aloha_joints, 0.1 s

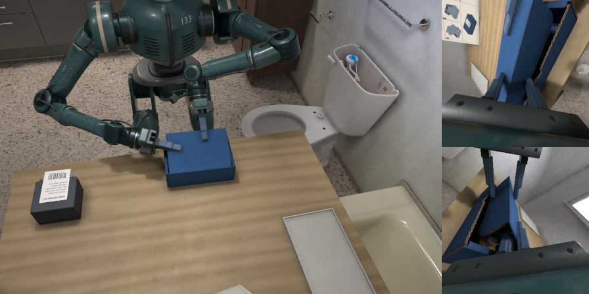R joints 30 46 -48 112 -75 24 -121, 462 -35 103, 37 92 -16, 40 0 92, 8. L joints 102 22 -114 131 -138 86 27, 427 57 106, 73 -1 -69, -69 2 -73, 46. Torso joints 353. Base. Camera 1167 -98 924, -63 19 -75, 24 97 4
[1.787, 0.390, -1.994, 2.291, -2.417, 1.502, 0.465, 0.42, 0.523, 0.798, -0.845, 1.946, -1.313, 0.420, -2.120, 0.08, 0.353, 0.000, 0.000, 0.000]

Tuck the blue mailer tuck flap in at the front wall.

[1.781, 0.389, -1.997, 2.286, -2.415, 1.496, 0.465, 0.43, 0.489, 0.819, -0.800, 1.966, -1.260, 0.433, -2.158, 0.24, 0.353, 0.000, 0.000, 0.000]
